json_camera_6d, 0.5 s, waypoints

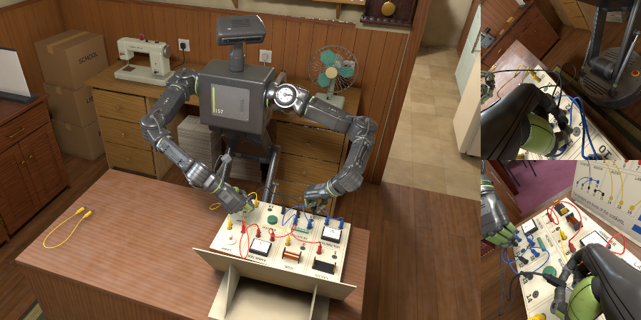R 35 146 1381, 57 18 80, 48 72 -51, 1, tips 17 34 106, 19 57 107, 7 44 63, -10 42 56, -22 42 51. L 268 176 1412, -1 81 58, 82 34 -46, 0, tips 12 -36 123, 18 -56 126, 6 -45 63, -10 -42 56, -22 -42 51. Base. Camera 1827, 1 -82 -58
{"right": {"position": [0.035, 0.146, 1.381], "rotation": [0.666, -0.673, -0.322, 0.480, 0.717, -0.506], "gripper": 0.001, "thumb": [0.017, 0.034, 0.106], "index": [0.019, 0.057, 0.107], "middle": [0.007, 0.044, 0.063], "ring": [-0.010, 0.042, 0.056], "little": [-0.022, 0.042, 0.051]}, "left": {"position": [0.268, 0.176, 1.412], "rotation": [0.570, -0.473, 0.671, 0.821, 0.339, -0.459], "gripper": 0.000, "thumb": [0.012, -0.036, 0.123], "index": [0.018, -0.056, 0.126], "middle": [0.006, -0.045, 0.063], "ring": [-0.010, -0.042, 0.056], "little": [-0.022, -0.042, 0.051]}, "base": [0.000, 0.000, 0.000]}

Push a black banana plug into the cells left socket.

{"right": {"position": [0.035, 0.146, 1.381], "rotation": [0.673, -0.669, -0.317, 0.474, 0.718, -0.510], "gripper": 0.000, "thumb": [0.019, 0.045, 0.100], "index": [0.021, 0.046, 0.101], "middle": [0.007, 0.044, 0.063], "ring": [-0.010, 0.042, 0.057], "little": [-0.021, 0.041, 0.052]}, "left": {"position": [0.265, 0.185, 1.417], "rotation": [0.570, -0.550, 0.610, 0.821, 0.365, -0.438], "gripper": 0.000, "thumb": [0.017, -0.057, 0.115], "index": [0.020, -0.034, 0.115], "middle": [0.006, -0.045, 0.063], "ring": [-0.011, -0.043, 0.056], "little": [-0.021, -0.041, 0.051]}, "base": [0.000, 0.000, 0.000]}
